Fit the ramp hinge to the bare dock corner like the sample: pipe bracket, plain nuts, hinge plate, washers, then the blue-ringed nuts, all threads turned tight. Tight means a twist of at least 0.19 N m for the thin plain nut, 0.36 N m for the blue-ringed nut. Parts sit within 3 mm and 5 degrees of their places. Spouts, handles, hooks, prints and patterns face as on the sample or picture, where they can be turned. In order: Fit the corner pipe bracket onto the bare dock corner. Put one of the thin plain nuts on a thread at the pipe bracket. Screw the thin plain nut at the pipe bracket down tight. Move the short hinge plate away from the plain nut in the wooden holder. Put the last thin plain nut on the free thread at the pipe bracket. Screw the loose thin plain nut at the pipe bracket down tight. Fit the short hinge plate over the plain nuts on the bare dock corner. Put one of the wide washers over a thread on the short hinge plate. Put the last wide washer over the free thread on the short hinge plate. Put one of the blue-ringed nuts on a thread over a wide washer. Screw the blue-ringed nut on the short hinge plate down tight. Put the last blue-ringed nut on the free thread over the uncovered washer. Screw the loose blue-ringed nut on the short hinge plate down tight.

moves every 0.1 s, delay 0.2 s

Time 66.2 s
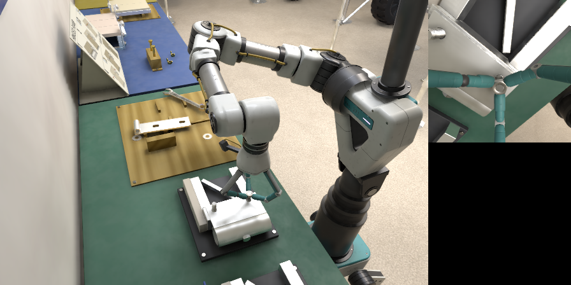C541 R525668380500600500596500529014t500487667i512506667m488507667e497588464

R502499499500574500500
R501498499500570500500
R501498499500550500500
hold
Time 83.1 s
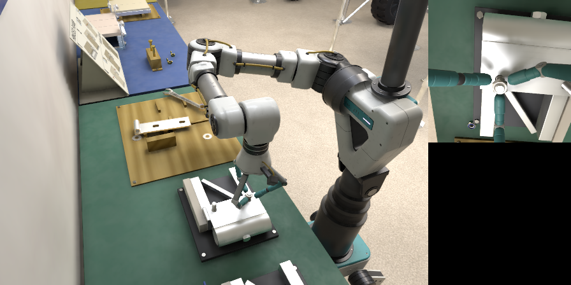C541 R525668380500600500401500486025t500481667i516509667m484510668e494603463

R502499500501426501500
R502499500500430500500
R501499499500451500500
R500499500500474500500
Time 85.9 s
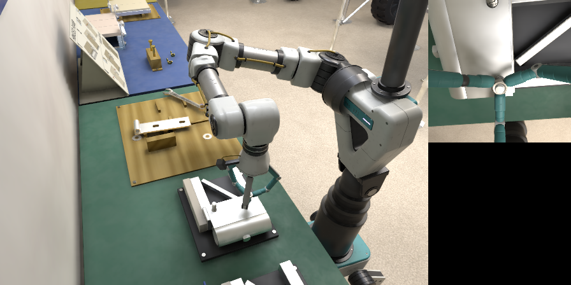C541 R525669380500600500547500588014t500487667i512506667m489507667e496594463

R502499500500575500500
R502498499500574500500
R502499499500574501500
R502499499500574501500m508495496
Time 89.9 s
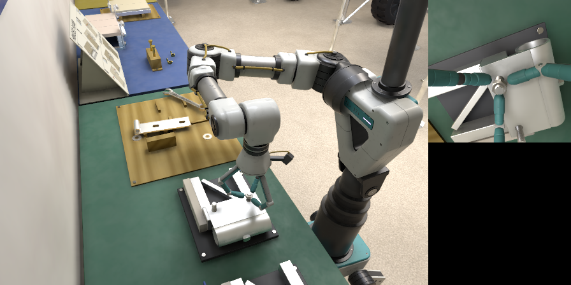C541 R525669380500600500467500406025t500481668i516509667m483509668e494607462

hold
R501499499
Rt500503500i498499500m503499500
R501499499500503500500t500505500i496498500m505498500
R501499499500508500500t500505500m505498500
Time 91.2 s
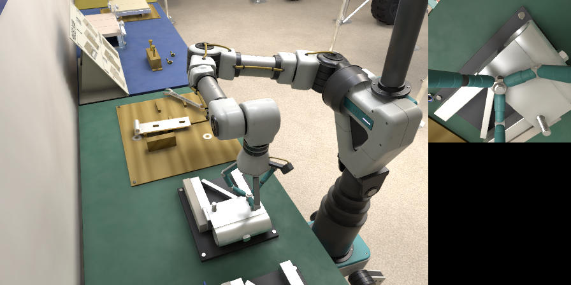C541 R525669380500600500408500461014t500487667i512506667m489507667e494603462

R501499499499575500500e501492504
R501499499500575501500
R501498500500574501500
R502499500500574500500
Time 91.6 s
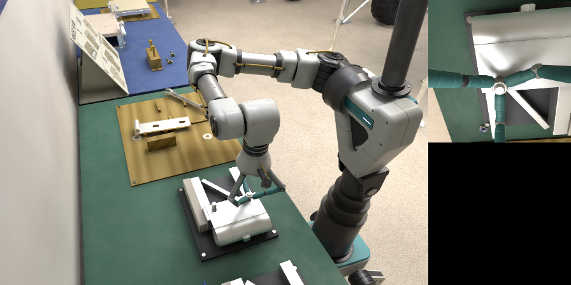C541 R525669380500600500412500548014t500487666i512507667m489507667e495600463

R502499500500574500500
R502499500500575500500e502489503
R502499500500575500500
R502499500500574501500
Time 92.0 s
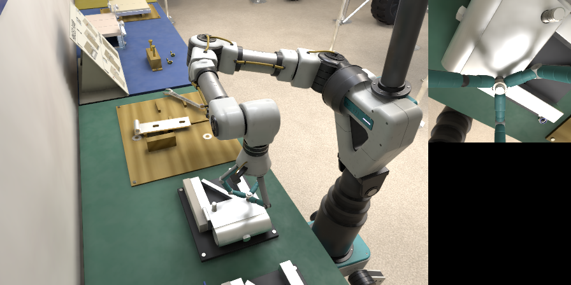C541 R525669380500600500482500598014t500487666i512506667m489507667e495598463

R502499500500574501500
R502499499500574500500
R502498500499575500500e503489503
R502499500499575500500
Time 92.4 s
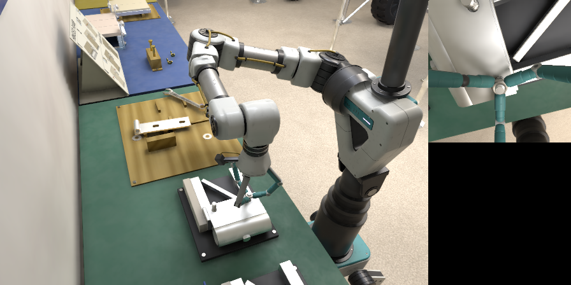C541 R525669380500600501566500575014t500487666i512506667m489507667e496594463

R502499499500575501500
R502499499500574500500e504485501
R502499499500574500500
R502498499500570500500
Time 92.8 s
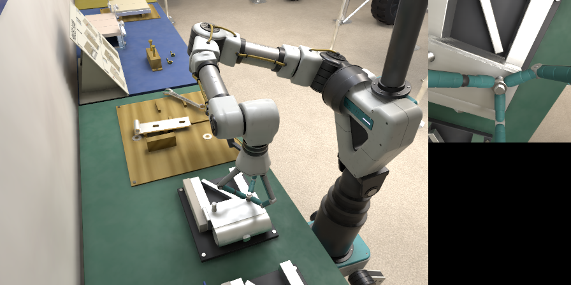C541 R525669380500600500600500495014t500487667i512506667m489507667e497589464

R502498499500550500500
hold
hold
hold
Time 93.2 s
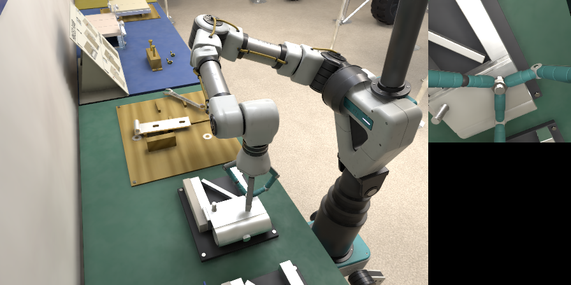C541 R525669380500600500571500429014t500487667i512506667m489507667e498585464

hold
R502498499500497501500t500505498i493496496m506495497
R502498499500491501500t500502499i498499499m502498499
R502498499500476501500t500499500i501500500m500501500
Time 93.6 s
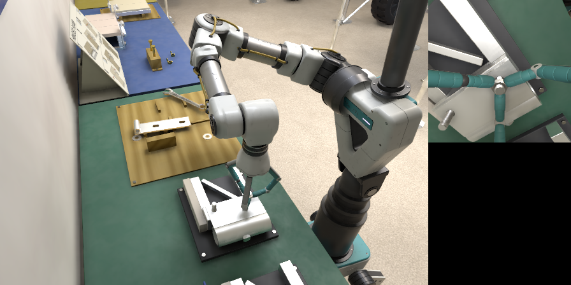C541 R525669380500600500569500427014t500487667i512506667m488507667e498585464

R501499499501459500500i501501500m500501499
R501499499501443500500t500499499i502501500m499502499
R501499499501433500500t500498499i502501500m498501500
R501499499500428500500t500497500i503501500m497502500e497513502
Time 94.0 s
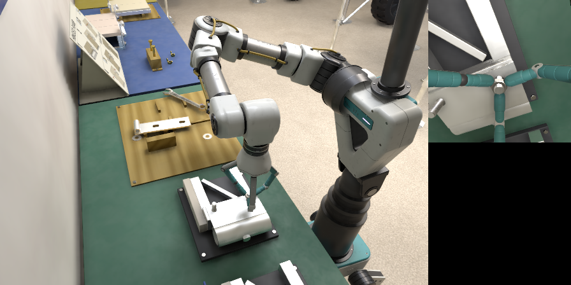C541 R525669380500600500592500461018t500485667i513508667m487508667e497588463

R501499500500426500500t500498500m498501500
R501499500500426500500
R502500500500425500500i501501500
R501500499500425500500
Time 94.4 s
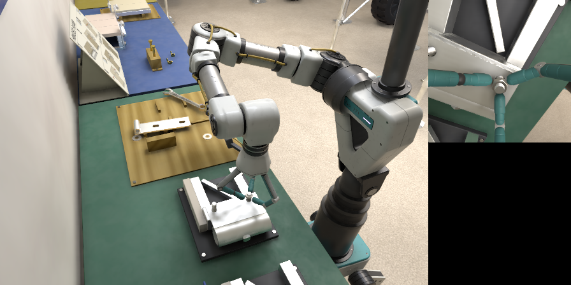C541 R525669380500600500589500546024t500482667i516509667m484509667e496592464

R501500499500425500500m499500500e497513502
R501499499500426501500
R501499499500426500500
R501499500500426500500
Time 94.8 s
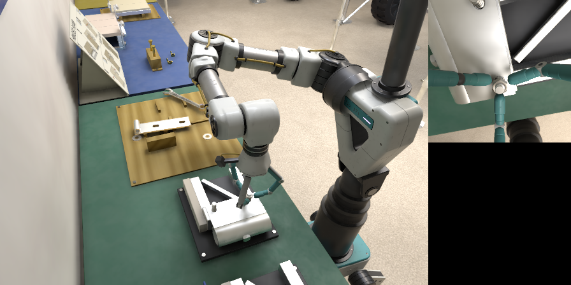C541 R525669380500600500519500598025t500481667i516509667m484509667e495596463

R501499500500426500500e499509501
R501499500500426500500
R501499499500425500500
R502499499500425500500
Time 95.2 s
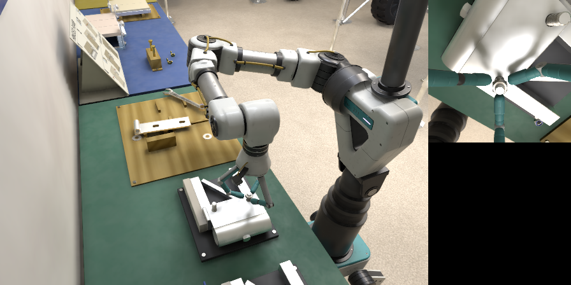C541 R525669380500600500436500577025t500481667i517509667m483509667e495600463

R501499499500425500500
R501499500500426500500e499509502
R501499500500426500500
R501499499500426500500
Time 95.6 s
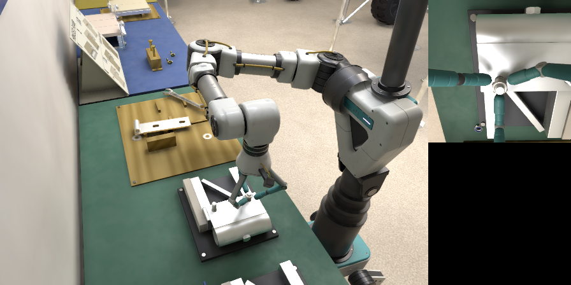C541 R525669380500600500400500497025t500481667i517509667m483509667e494603463

R502499499500425500500
R501499499501425500500e499506501
R501499499500430501500
R501499499500451501500
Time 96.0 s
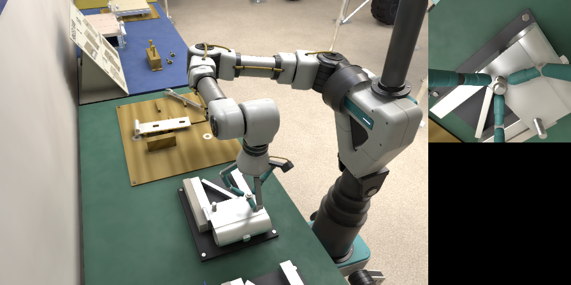C541 R525669380500600500440500420025t500481667i517509667m483509667e494606462

R502499499500474500500
hold
hold
R501499500
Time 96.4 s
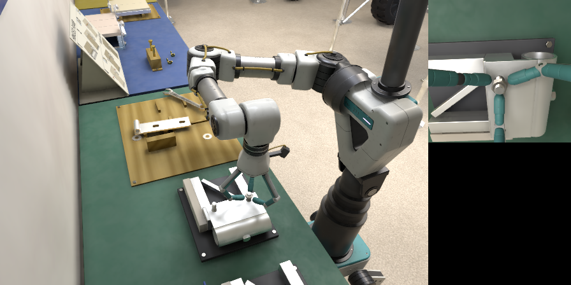C541 R525669380500600500479500402025t500481667i517509667m483509667e494607462

Rt500502500i498499500m502499500
R501500500500503500500t500504500i496498500m504498500
R501500499500509500500m504498500
R501500499500524501500t500504500i496498500m504498500
R501499499500541501500t500499500i496498500m499500500
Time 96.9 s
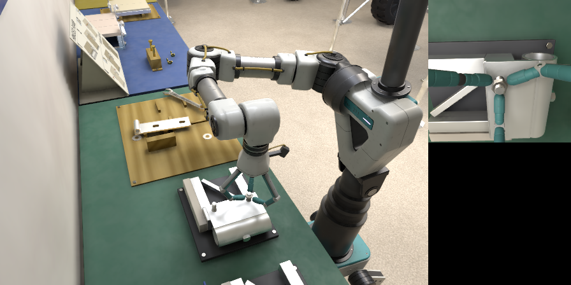C541 R525669380500600500478500402019t500484667i514508667m486508667e494607462

R501499500500557500500t500501499i498499499m502499499
R501499500500567500500t500504497i495497496m506496496e501493503
R501499500500572500500t500508496i492496495m510494495
R501499500500574500500i491495495m509494495
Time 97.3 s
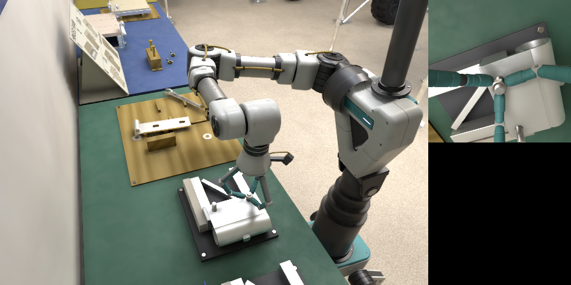C541 R525669380500600500433500425017t500485667i512507667m487508667e494606462

R501499500500575500500
R501499500500575500500e501492504
R502499499500575501500i491496495m507495496
R502499499500574501500
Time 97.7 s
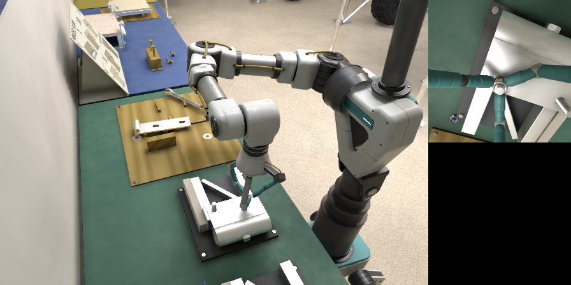C541 R525669380500600500400500505014t500486666i512506667m489507666e494603463

R501499499499574501500
R501499500499574500500
R501499500499575500500e502490504
R501499500500575500500
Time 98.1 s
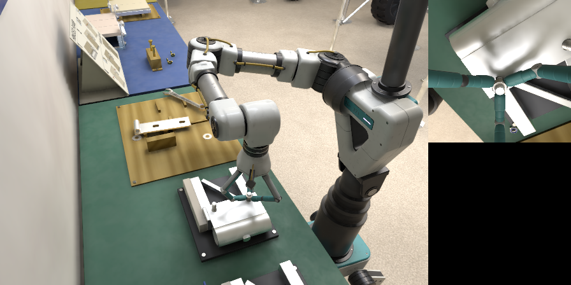C541 R525669380500600500441500581014t500487666i512507667m488507667e495600463

R501498500500575500500
R502499500500574500500
R502499499500574500500
R502499499500574500500e502489503
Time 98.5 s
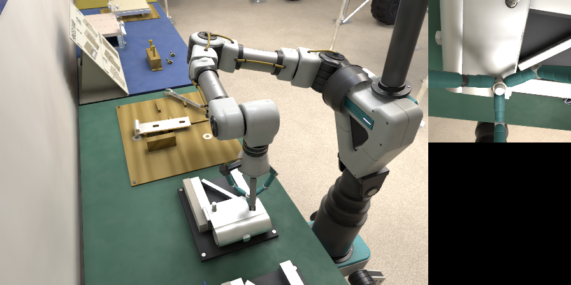C541 R525669380500600500527500596014t500486666i512506666m488506667e495596464

R501499499500575500500
R501498500500575501500
R502499499500575501500
R502499500500574500500e504486501
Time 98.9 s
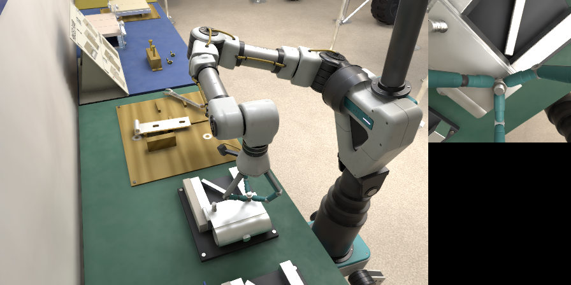C541 R525670380500600500592500539014t500486666i512507666m488507667e496592464

R501499499500574500500
R501498499500570500500
R501499499500550500500
R501498500500526500500
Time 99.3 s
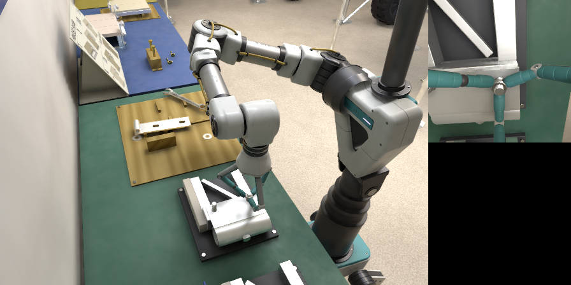C541 R525670380500600500588500453014t500486666i511507666m488507667e498587464

Rt500505497i494496496m507497496
Rt500503498i495497497m505497497
hold
Rt500503499i496498498m504498498
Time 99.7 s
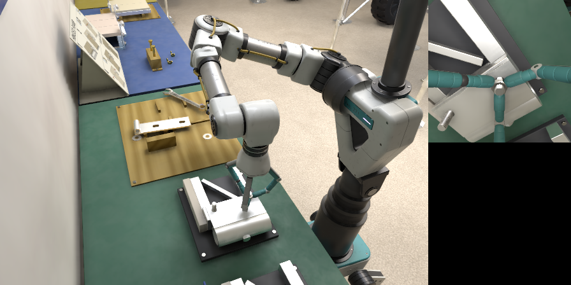C541 R525670380500600500568500427015t500486666i512507666m487507667e498586464

R501499499500497500500t500501499i499499499m502499499
R501499499500492500500t500499500i501500500m500501500
R501499499500476500500i501500500m499501500
R502499499500459500500t500498500i501501500m499501500
R502499500500443500500t500498500i502501500m498501500
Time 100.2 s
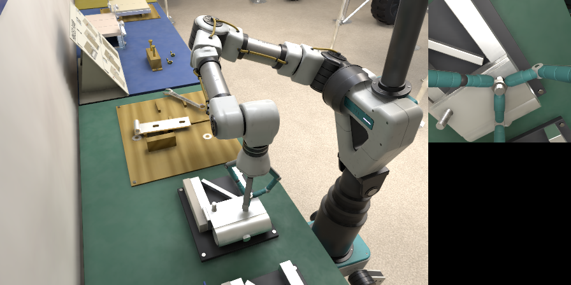C541 R525670380500600500575500434018t500485666i513508667m487508667e498586464

R501499499500433500500t500498500m498501500e497512502
R501499500500428500500i502501500m498501500
R501499499500426500500
R502499499500426500500t500499500
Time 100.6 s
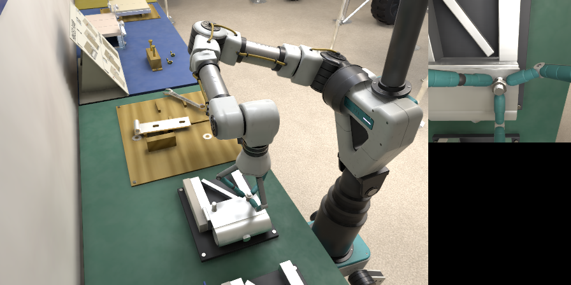C541 R525669380500600500600500503022t500483666i515509667m484509667e497590464

R501499499500425500500t500499501
R501499499500425501500i501500500
R501499500500425501500e498510501
R502500500500426500500
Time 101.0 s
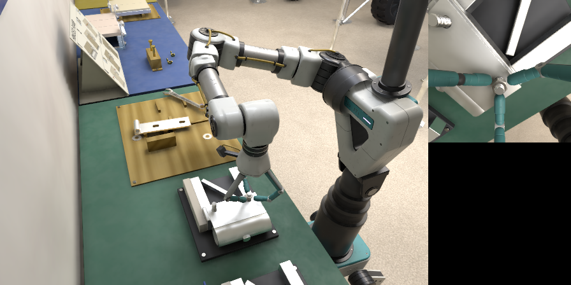C541 R525669380500600500560500580024t500481667i516509667m484509667e496596464

R501499499500426500500
R501499499500426500500
R501499499500426500500e499509501
R502499499500425500500
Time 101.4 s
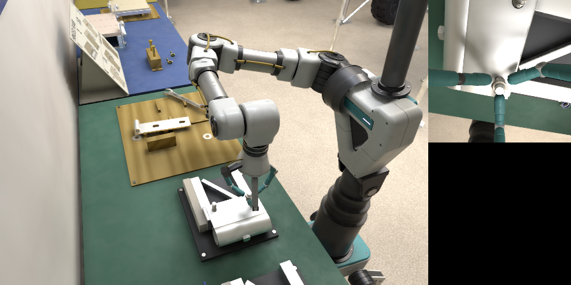C541 R525669380500600500475500597025t500481667i516509667m484509667e495599463

R501499500500425500500
R501499500500425500500
R501499499500426500500
R501499499500426501500e499507500
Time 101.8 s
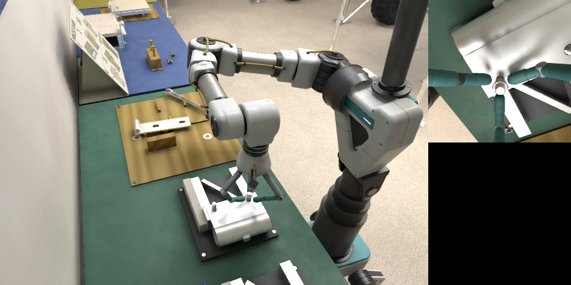C541 R525670380500600500409500541025t500481667i516509667m484509667e495602463

R502499499500426501500
R501499499500426500500
R501499500501425500500
R501500500501425500500
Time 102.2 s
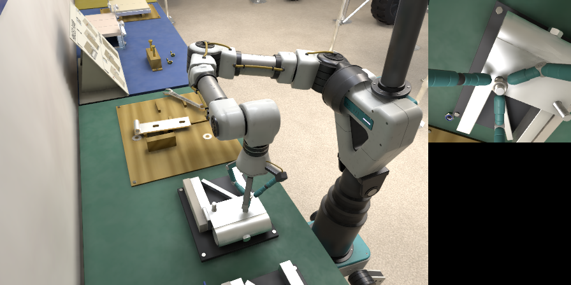C541 R525669380500600500411500455025t500481667i516509667m484509667e494605463

R501499499501429500500e500504500
R502499499500451500500
R501499499500475500500
hold
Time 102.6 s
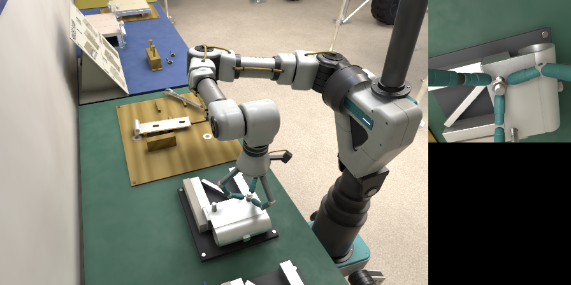C541 R525669380500600500473500404025t500481667i516509667m484509667e494606462

hold
hold
R502499500500503500500t500503500i498499500m502499500
R502499500500508500500t500505500i496498500m504498500
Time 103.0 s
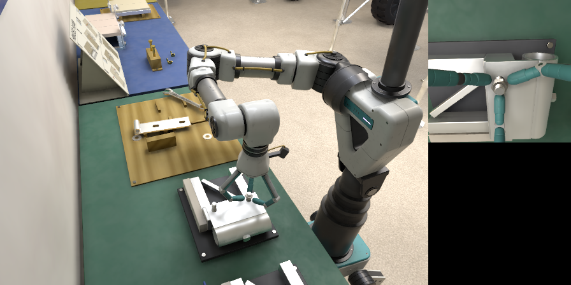C541 R525670380500600500479500402025t500481667i516509667m484509667e494607462

R501499500500524500500t500505500i496498500m504498500
R501499499500541501500t500505500i496498500m504498500
R501499499500557501500t500501500i499500500m500499500
R502499499500567500500t500503498i496498498m503497498
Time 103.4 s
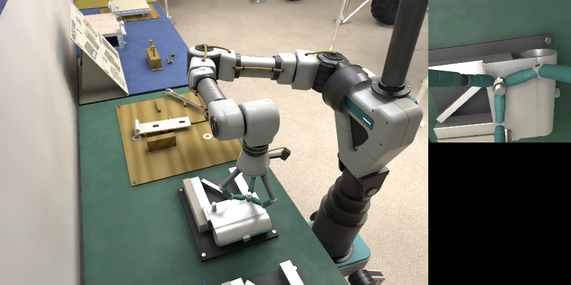C541 R525670380500600500456500410017t500486668i513507668m487508668e494606463

R501499499500572500500t500506495i492496495m507495495e500495504
R501499499500574500500t500508495i490495494m510494494
R501499499500574500500i491495495
R501499499500575500500m508495495e501492504
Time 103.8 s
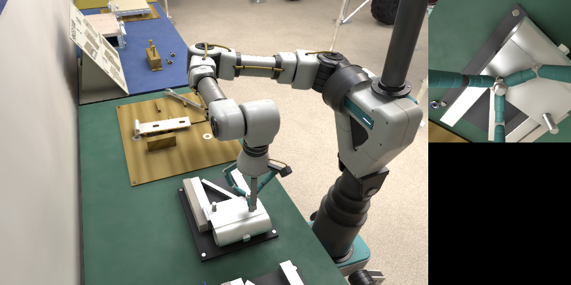C541 R525670380500600500404500471014t500487667i512507667m488507667e494604462

R501499500500575500500
R501498500500575501500
R501498500500574501500
R501499500500574501500e501491504
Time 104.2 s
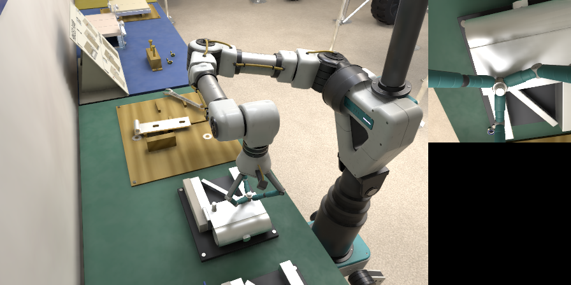C541 R525670380500600500418500557014t500487667i512506667m488507667e495601463

R502499500499574500500
R502498500499575500500
R502498500500575500500
R502499500500575500500e502490502
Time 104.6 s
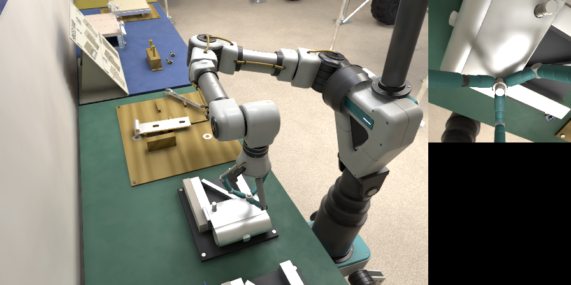C541 R525670380500600500493500600014t500487667i512506667m488507667e495598463

R502499500500574500500
R502498500500574501500
R502499500500574500500
R502498500500574500500e503487502
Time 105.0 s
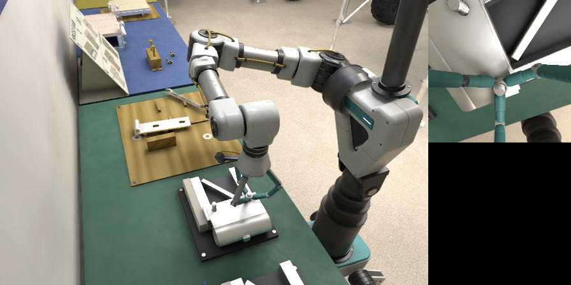C541 R525670380500600500574500568014t500487667i512506667m488507666e496595464

R502498500500575500500
R502498500500575501500
R502499499500575501500
R502499499500570501500
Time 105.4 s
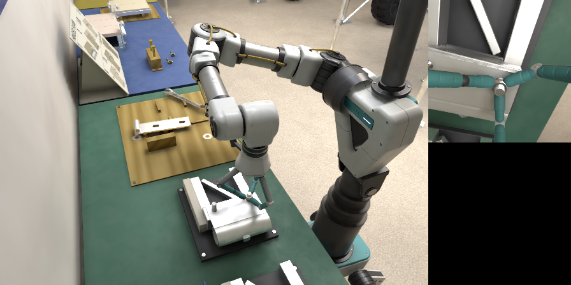C541 R525670380500600500599500484014t500487667i512506667m488507667e497590464

R502498499500549500500
R502498499500526500500
hold
hold
